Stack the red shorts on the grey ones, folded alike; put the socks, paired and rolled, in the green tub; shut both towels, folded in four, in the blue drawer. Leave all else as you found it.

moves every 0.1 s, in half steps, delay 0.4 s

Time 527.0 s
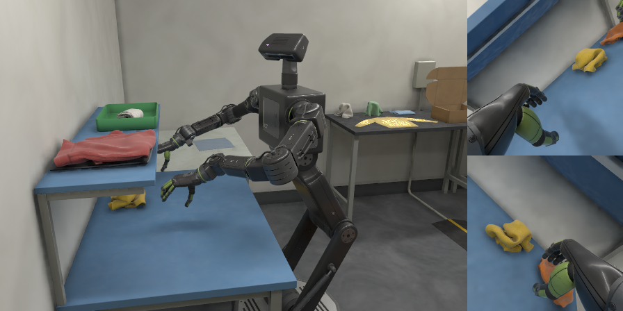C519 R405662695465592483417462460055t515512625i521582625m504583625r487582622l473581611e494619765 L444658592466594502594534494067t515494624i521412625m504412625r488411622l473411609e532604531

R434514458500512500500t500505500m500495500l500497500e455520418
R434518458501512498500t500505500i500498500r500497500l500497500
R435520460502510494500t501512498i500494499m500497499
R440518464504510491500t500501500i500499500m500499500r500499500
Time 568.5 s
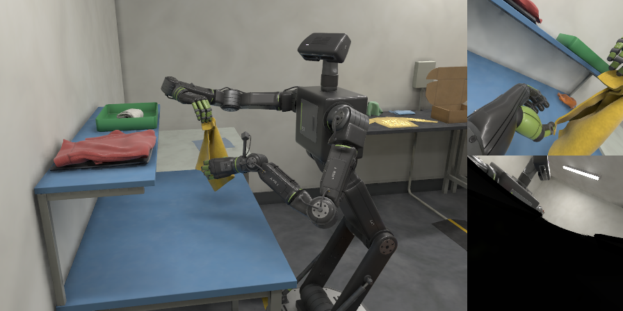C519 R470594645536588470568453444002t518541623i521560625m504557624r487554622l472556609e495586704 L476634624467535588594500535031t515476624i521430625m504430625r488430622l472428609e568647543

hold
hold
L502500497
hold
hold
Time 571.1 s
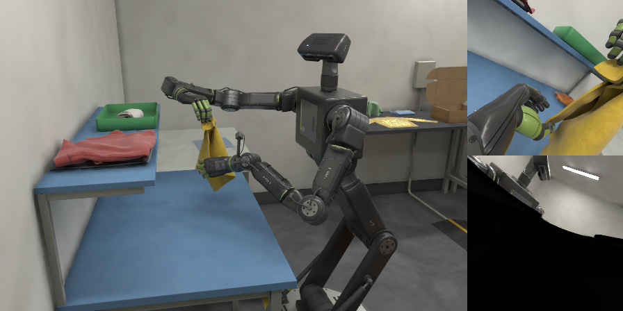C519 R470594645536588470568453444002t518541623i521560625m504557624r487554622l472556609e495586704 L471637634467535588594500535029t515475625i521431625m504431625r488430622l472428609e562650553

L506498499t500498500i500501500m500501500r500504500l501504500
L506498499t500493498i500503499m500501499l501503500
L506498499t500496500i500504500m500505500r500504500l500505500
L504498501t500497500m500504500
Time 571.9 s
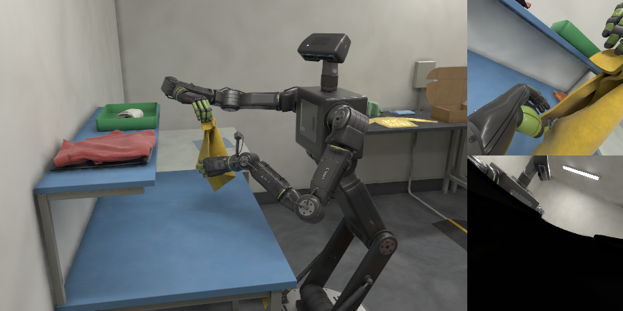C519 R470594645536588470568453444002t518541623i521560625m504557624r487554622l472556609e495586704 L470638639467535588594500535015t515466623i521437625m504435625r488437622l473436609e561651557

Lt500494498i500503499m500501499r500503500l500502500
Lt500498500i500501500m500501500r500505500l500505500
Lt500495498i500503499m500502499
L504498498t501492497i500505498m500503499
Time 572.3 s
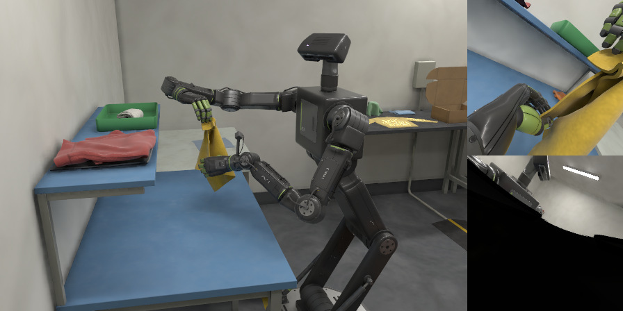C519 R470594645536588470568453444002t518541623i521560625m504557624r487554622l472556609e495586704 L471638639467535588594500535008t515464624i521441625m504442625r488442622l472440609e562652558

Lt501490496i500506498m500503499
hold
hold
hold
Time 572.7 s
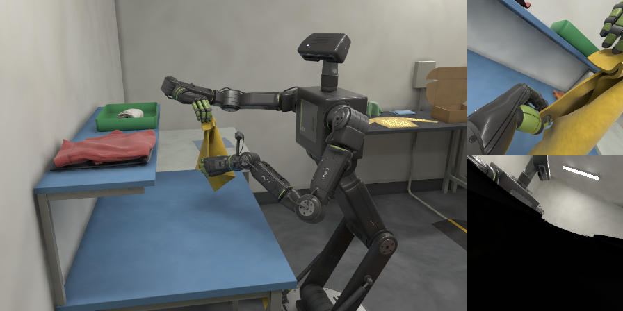C519 R470594645536588470568453444002t518541623i521560625m504557624r487554622l472556609e495586704 L471638639467535588594500535003t515461624i521443625m504443625r488446622l472444609e562652558

hold
hold
hold
hold
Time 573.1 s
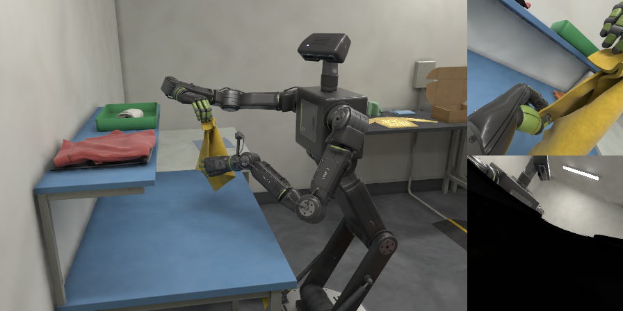C519 R470594645536588470568453444002t518541623i521560625m504557624r487554622l472556609e495586704 L471638639467535588594500535000t516459623i521444625m504445624r488447622l472445609e562652558

Lt501493498
hold
hold
L504496495t501494498r500501500l500501500
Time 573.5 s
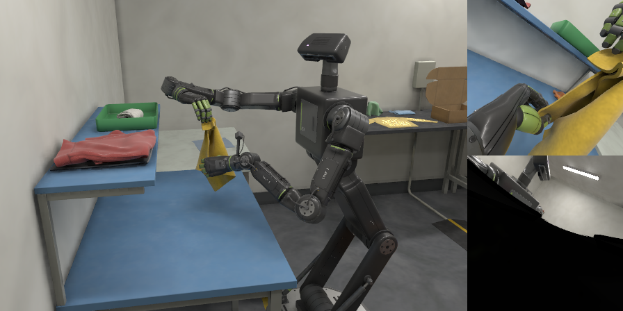C519 R470594645536588470568453444002t518541623i521560625m504557624r487554622l472556609e495586704 L471638639467535588594500535000t515458623i521444625m504445624r488447622l472445609e562652558

L504488474494504498500t501495499i499504499
L506480450486506495500t501497499i499503499m500501500
L506474440484506496500t501498499
L506470440484506496500t501499500i500502500
L507466443483506493500t501500500e480444436
L507464446483506493500i500501500e482442440
L507460449484506496500t500501500r500501500l501501500e483444448
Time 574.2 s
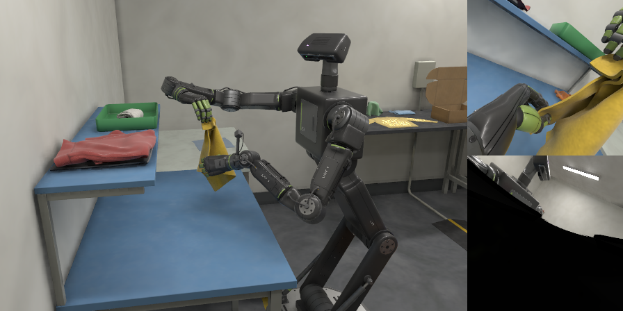C519 R470594645536588470568453444002t518541623i521560625m504557624r487554622l472556609e495586704 L471636634469540587594500533000t515458623i521443625m504444625r488448622l472446609e560648551

L505456452484506496500
L506454455482508494500
L505450459481508496500m500500501
L502446462482506497500
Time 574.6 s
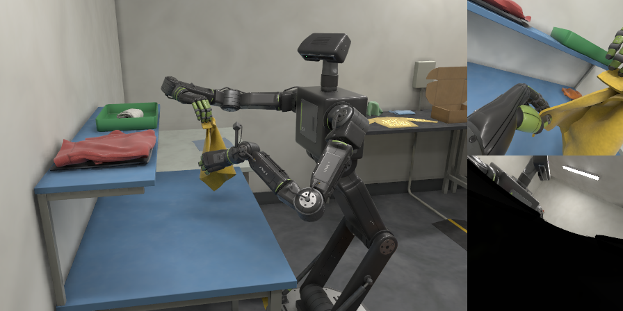C519 R470594645536588470568453444002t518541623i521560625m504557624r487554622l472556609e495586704 L472630621475551582596500529001t515460623i521444625m504445625r488448622l472446609e557637538

L503442465484506496500m500499500
L503440472484506496500t500500501
L501438478482506497500
Rt498504498i500495498m500501500r500502500l500502500 L500436483482506497500
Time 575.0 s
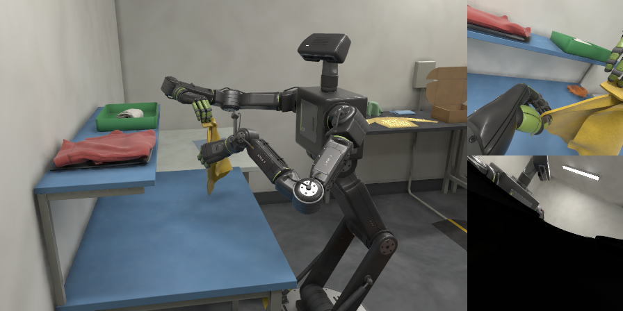C519 R470594645536588470568453444002t518541623i521560625m504557624r487554622l472556609e495586704 L473621611481563575597500524002t515461624i521444625m504445625r488449622l473447609e553625529

Rt498495501i500501500m500505501r500508500l500507500 L501434486482508497500
Rt498484501i500509500m500513501r500514500l500514500 L501434491482508497500m500501500
Rt498488502i500505500m500508501r500509500l500507500 L501438496482506497500l500501500
Rt499479501i500516500m500516501r500517500l499515500 L501460498r500501500
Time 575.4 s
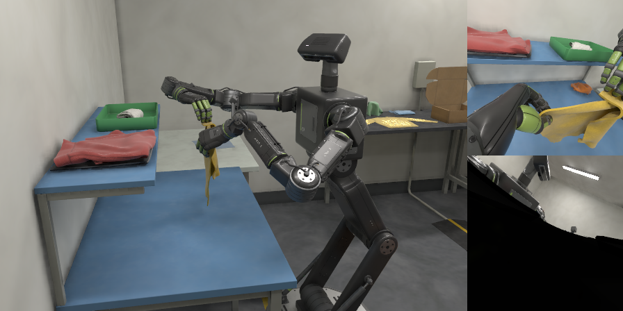C519 R470594645536588470568453444002t518541623i521560625m504557624r487554622l472556609e495586704 L473609604486572567598500520003t515462624i521444625m504444625r488449622l473447609e548613526

Rt500486500r500511500l500513500
Rt500490500i500510500r500511500 L503496500500500500500
hold
hold
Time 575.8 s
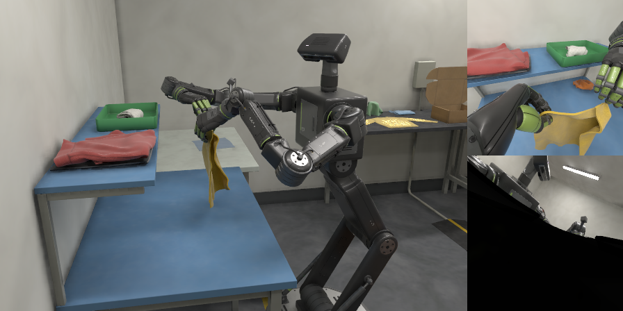C519 R470594645536588470568453444022t515529624i521566625m504567625r487565622l472567610e495586704 L473596601491581558599500515003t515462625i521444625m504445625r488449622l473447609e541601528

hold
hold
hold
hold
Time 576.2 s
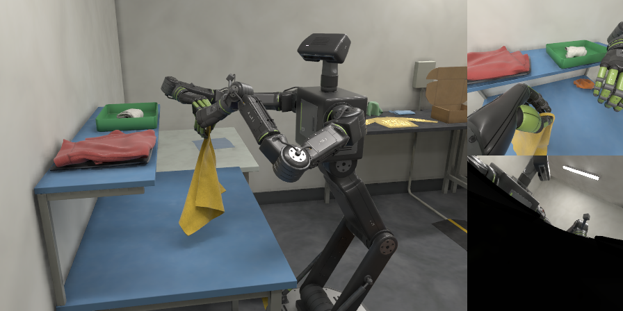C519 R470594645536588470568453444047t515516624i521578625m504578626r487578622l472580610e495586704 L473594601492582557599500515003t515462625i521444625m504445625r488450622l473448609e540599528

R504496505500502500500
R500484537502512504500
R495474568504524505500e515488568
R496478566507530500500
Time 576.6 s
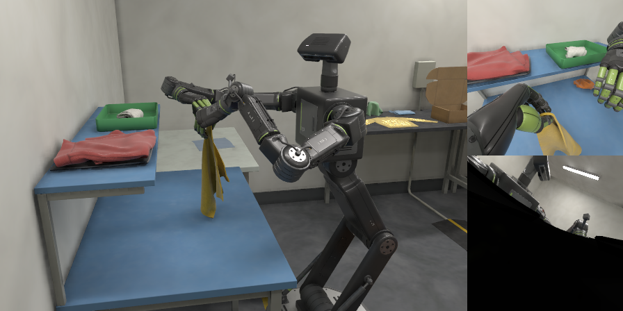C519 R470594645536588470568453444047t515516625i521578625m504578626r487578622l472580610e495586704 L473594601492582557599500515003t515462625i521444625m504445625r488450622l473448609e540599528

R501492550509532494500 L502496504
R501502536510532493500 L496494502
R502506528509530494500 L493490503
R504504515505520496500
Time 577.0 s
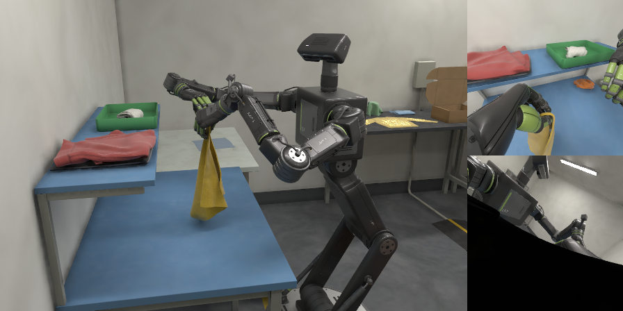C519 R469592650533589469565455439047t515516625i521578625m504578626r487578622l472580610e497585713 L473594601492582557599500515003t515462625i521444625m504445625r488450622l473448609e540599528

hold
hold
hold
hold
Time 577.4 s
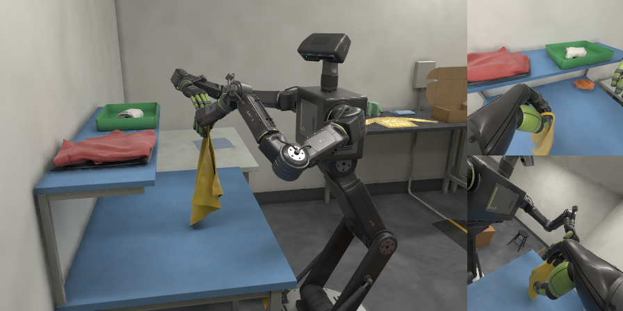C519 R468591661528591468545458421047t515516625i521578625m504578626r487578622l472580610e502586725 L472593602492582557599500515003t515462625i521444625m504445625r488450622l473448609e539599529

hold
hold
hold
hold
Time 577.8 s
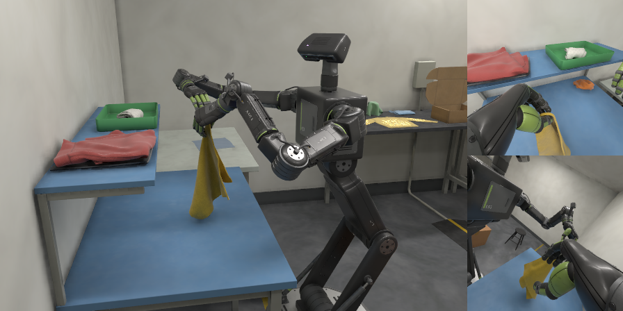C519 R468591662527590467542458419047t515516625i521578625m504578626r487578622l472580610e503586727 L472593602492582557599500515003t515462625i521444625m504445625r488450622l473448609e539599529

hold
hold
hold
hold
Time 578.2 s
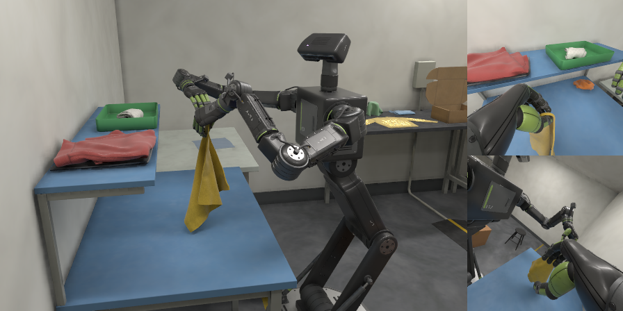C519 R468591662527590467542458419047t515516625i521578625m504578626r487578622l472580610e503586727 L472593602492582557599500515003t515462625i521444625m504445625r488450622l473448609e539599529

hold
hold
hold
hold
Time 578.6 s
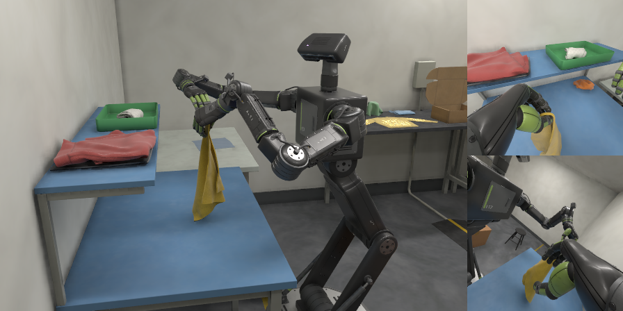C519 R468591662527590467542458419047t515516625i521578625m504578626r487578622l472580610e503586727 L472593602492582557599500515003t515462625i521444625m504445625r488450622l473448609e539599529

hold
hold
hold
hold
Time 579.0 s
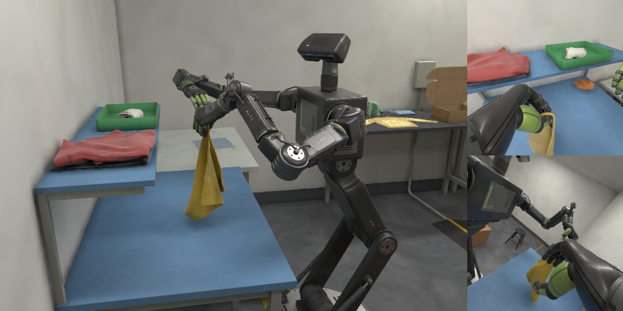C519 R468591662527590467542458419047t515516625i521578625m504578626r487578622l472580610e503586727 L472593602492582557599500515003t515462625i521444625m504445625r488450622l473448609e539599529

hold
hold
hold
hold
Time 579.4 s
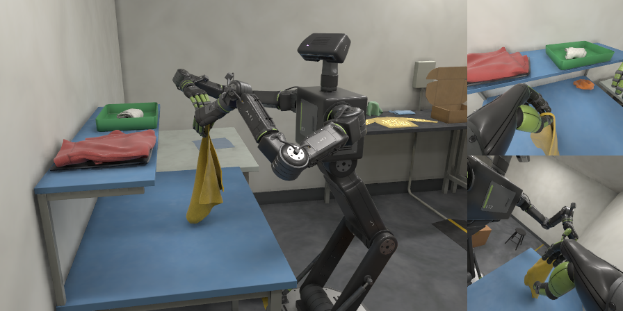C519 R468591662527590467542458419047t515516625i521578625m504578626r487578622l472580610e503586727 L472593602491582557599500515003t515462625i521444625m504445625r488450622l473448609e539599529

hold
hold
hold
hold
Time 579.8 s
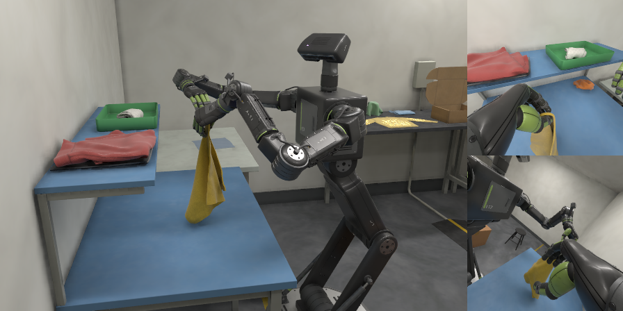C519 R468591662527590467542458419047t515516625i521578625m504578626r487578622l472580610e503586727 L472593602492582557599500515003t515462625i521444625m504445625r488450622l473448609e539599529

hold
hold
hold
hold
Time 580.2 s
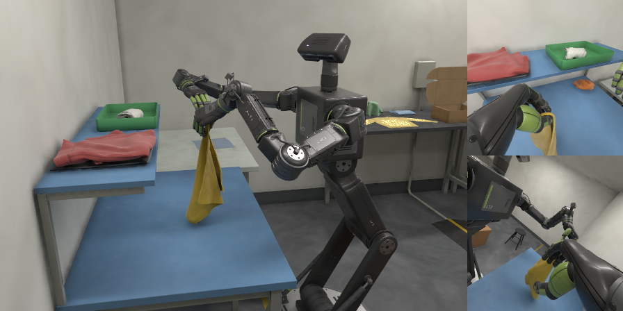C519 R468591662527590467542458419047t515516625i521578625m504578626r487578622l472580610e503586727 L472593602492582557599500515003t515462625i521444625m504445625r488450622l473448609e539599529

hold
hold
hold
hold
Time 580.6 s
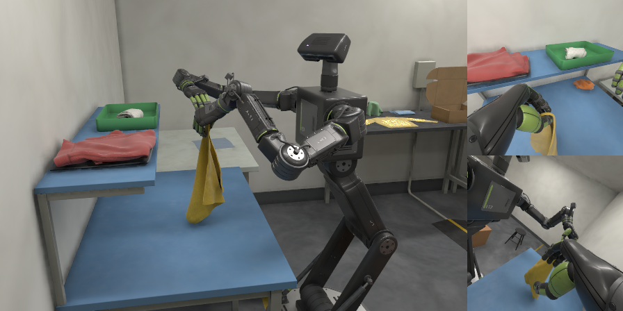C519 R468591662527590467542458419047t515516625i521578625m504578626r487578622l472580610e503586727 L472593602492582557599500515003t515462625i521444625m504445625r488450622l473448609e539599529

hold
hold
hold
hold
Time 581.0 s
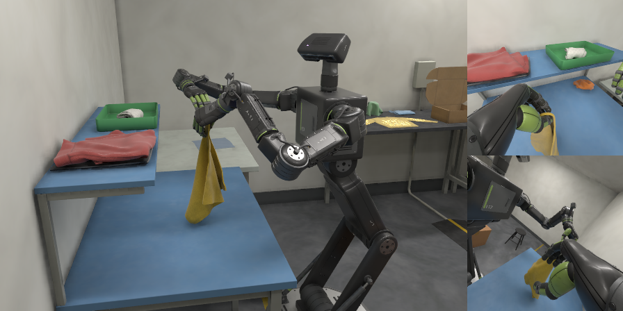C519 R468591662527590467542458419047t515516625i521578625m504578626r487578622l472580610e503586727 L472593602492582557599500515003t515462625i521444625m504445625r488450622l473448609e539599529

hold
hold
hold
hold
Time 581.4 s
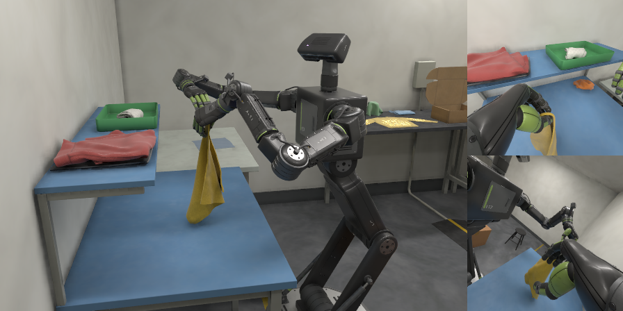C519 R468591662527590467542458419047t515516625i521578625m504578626r487578622l472580610e503586727 L472593602492582557599500515003t515462625i521444625m504445625r488450622l473448609e539599529

hold
hold
hold
hold
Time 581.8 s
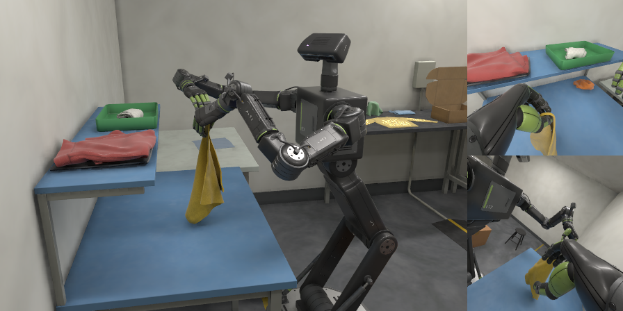C519 R468591662527590467542458419047t515516625i521578625m504578626r487578622l472580610e503586727 L472593602492582557599500515003t515462625i521444625m504445625r488450622l473448609e539599529

hold
hold
hold
hold
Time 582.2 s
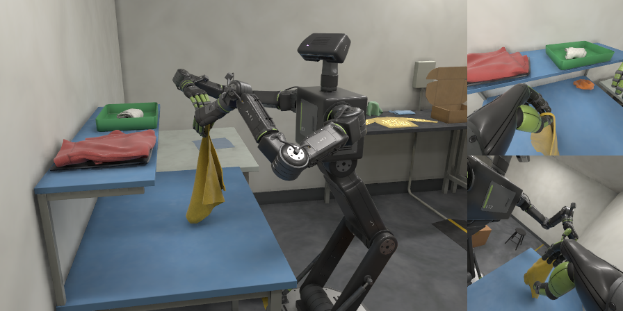C519 R468591662527590467542458419047t515516625i521578625m504578626r487578622l472580610e503586727 L472593602492582557599500515003t515462625i521444625m504445625r488450622l473448609e539599529

hold
hold
hold
hold
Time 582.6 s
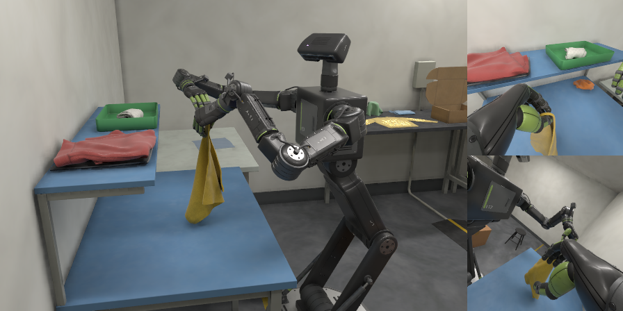C519 R468591662527590467542458419047t515516625i521578625m504578626r487578622l472580610e503586727 L472593602492582557599500515003t515462625i521444625m504445625r488450622l473448609e539599529

hold
hold
hold
hold
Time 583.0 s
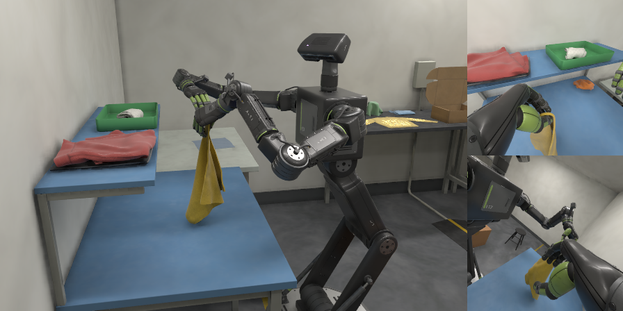C519 R468591662527590467542458419047t515516625i521578625m504578626r487578622l472580610e503586727 L472593602492582557599500515003t515462625i521444625m504445625r488450622l473448609e539599529

hold
hold
hold
hold
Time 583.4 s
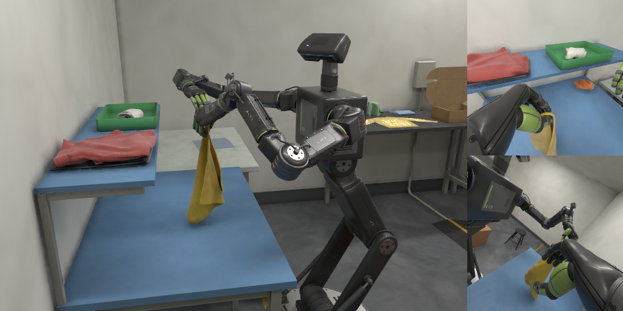C519 R468591662527590467542458419047t515516625i521578625m504578626r487578622l472580610e503586727 L472593602492582557599500515003t515462625i521444625m504445625r488450622l473448609e539599529

hold
hold
hold
hold
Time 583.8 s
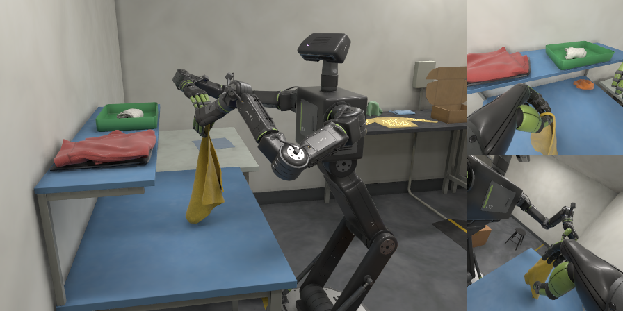C519 R468591662527590467542458419047t515516625i521578625m504578626r487578622l472580610e503586727 L472593602492582557599500515003t515462625i521444625m504445625r488450622l473448609e539599529

hold
hold
hold
hold
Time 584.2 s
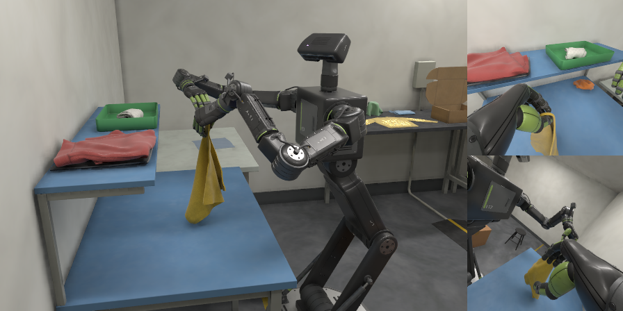C519 R468591662527590467542458419047t515516625i521578625m504578626r487578622l472580610e503586727 L472593602492582557599500515003t515462625i521444625m504445625r488450622l473448609e539599529

hold
hold
hold
hold
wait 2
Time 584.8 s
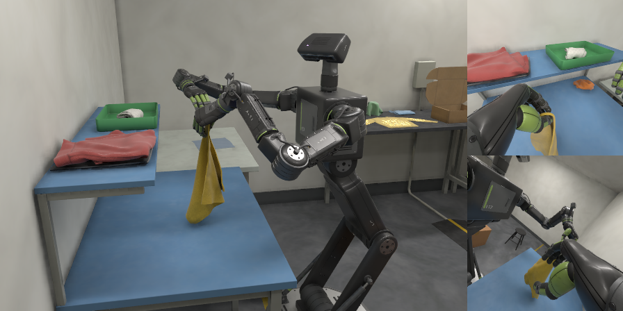C519 R468591662527590467542458419047t515516625i521578625m504578626r487578622l472580610e503586727 L472593602492582557599500515003t515462625i521444625m504445625r488450622l473448609e539599529

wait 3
R504504508505514496500 L499496502498490499500
R504510518507528493500 L495494504498478499500
R504514525507534490500 L494492508498476499500
R504514522507534490500e532502545 L495494511498476496500
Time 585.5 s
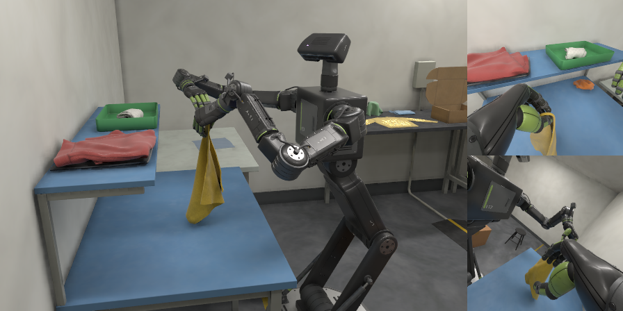C519 R468591662527590467542458419047t515516625i521578625m504578626r487578622l472580610e503586727 L472593602492582557599500515003t515462625i521444625m504445625r488450622l473448609e539599529

R503514520509534491500 L494494508498476496500
R504514515509534491500 L494496505497476498500
R503514512507534490500 L494494505498476499500e484480518
R503514512506532492500 L494496505498476499500
